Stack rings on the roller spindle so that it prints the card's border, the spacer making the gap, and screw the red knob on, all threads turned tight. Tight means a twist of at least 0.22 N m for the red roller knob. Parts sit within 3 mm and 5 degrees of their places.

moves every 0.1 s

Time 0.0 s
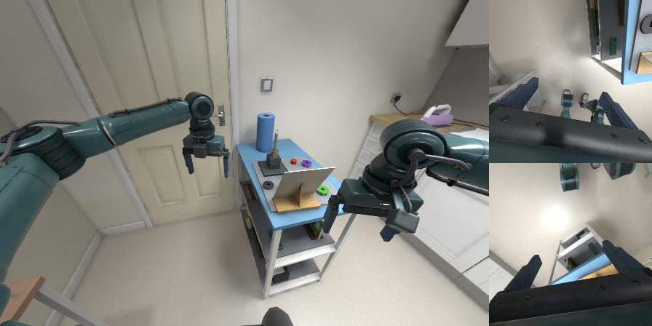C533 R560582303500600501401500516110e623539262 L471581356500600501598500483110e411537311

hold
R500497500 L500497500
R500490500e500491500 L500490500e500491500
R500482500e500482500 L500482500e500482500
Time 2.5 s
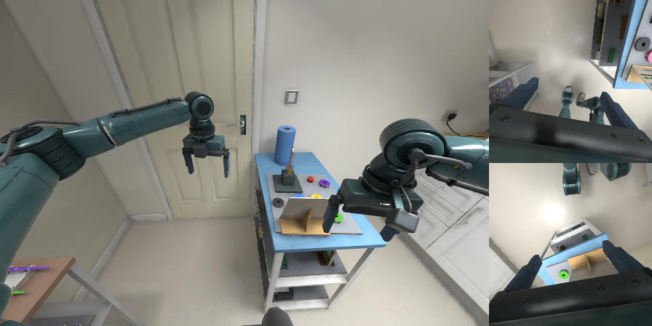C533 R560582303500600501401500516110e623539262 L471581356500600501599500483110e412537311

B521463552
B521463552
B521463553
B520464552
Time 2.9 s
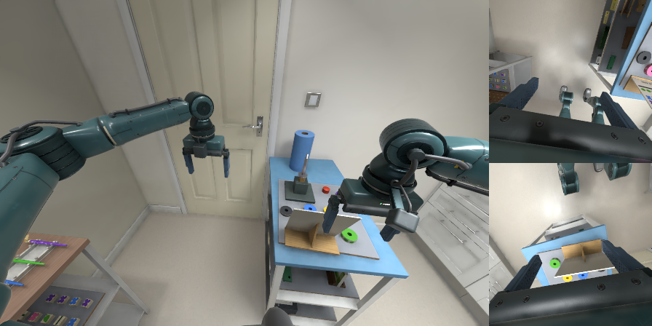C533 R560582303500600500401500516110e624539266 L471581356500600501599500483110e412537310

B520464551
B519465549
B518467546
B516470542
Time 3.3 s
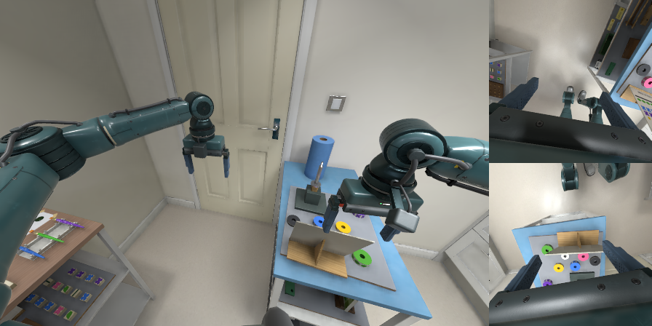C533 R560582303500600500401500516110e623539262 L471581356500600501598500483110e411537311

B515473538
B513476534
B511480529
B509484523
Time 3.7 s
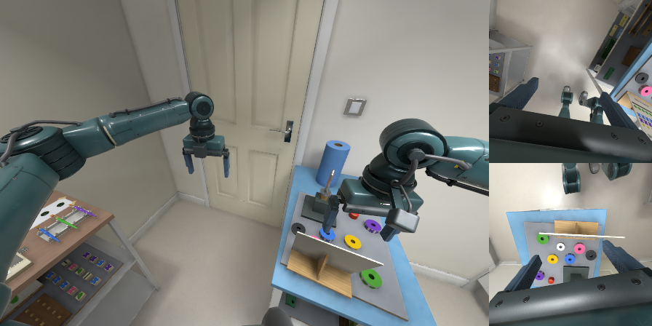C533 R560582303500600500401500516110e623539262 L471581356500600500599500483110e411537311

B506488516
B504492511
hold
hold
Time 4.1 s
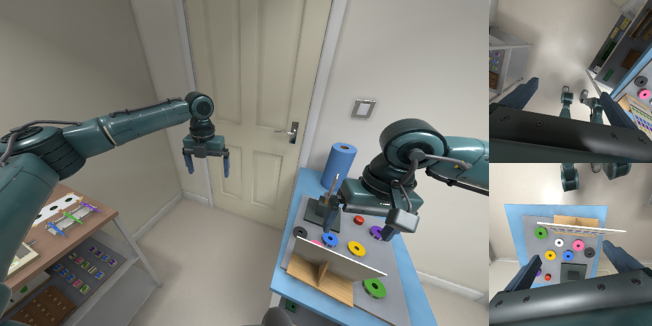C533 R560582303500600500401500516110e622539262 L471581356500600501599500483110e411537311

hold
hold
hold
hold
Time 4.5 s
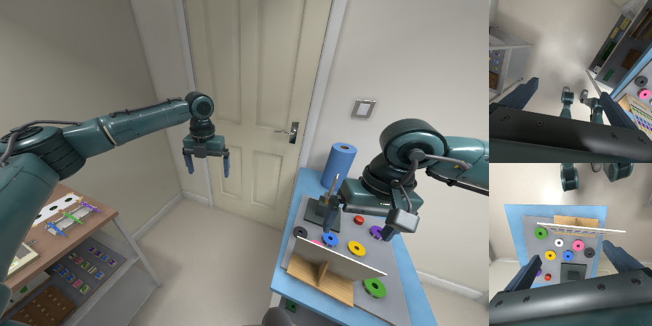C533 R560582303500600501401500516110e623539262 L471581356500600500599500483110e412537311

R498510508497501500465
R496522517493502501500
R494533526489503502500
R493537531488503502500
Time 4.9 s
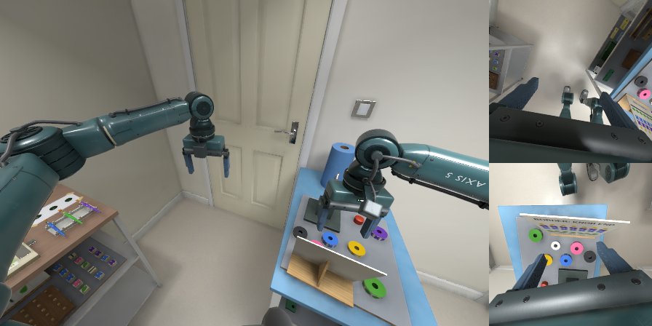C533 R558592311497599489402500520086e619543268 L471581356500600501599500483110e411537311

R492540534487503502500
R491540535487504503500
R491540535487504503500
R492540534487503503500
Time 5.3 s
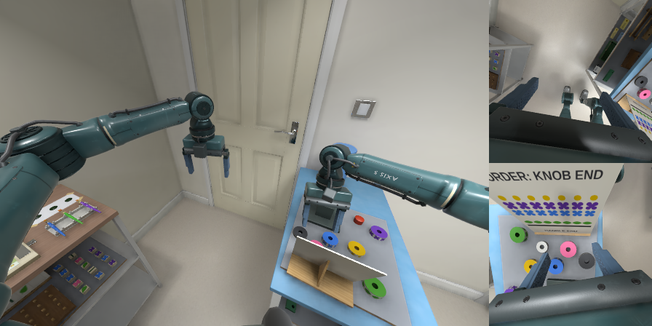C533 R555607324493596471403500524075e606552281 L471581356500600501599500483110e411537311

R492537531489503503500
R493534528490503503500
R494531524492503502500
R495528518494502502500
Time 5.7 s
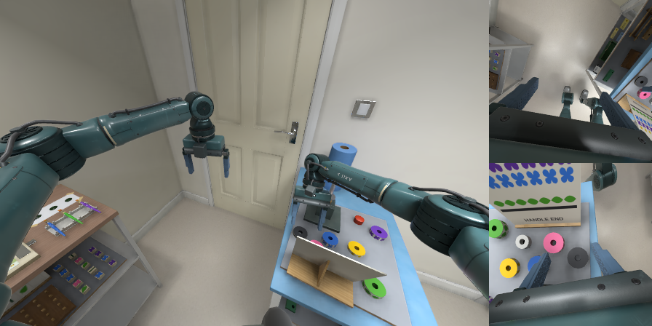C533 R551623337487589456404500529075e587560291 L471581356500600501599500483110e412537311

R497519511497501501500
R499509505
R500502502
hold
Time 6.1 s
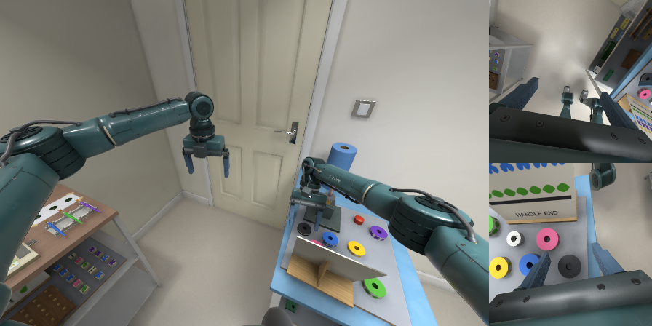C533 R551627339486588454404500529075e579563294 L471581356500600501598500483110e411537311

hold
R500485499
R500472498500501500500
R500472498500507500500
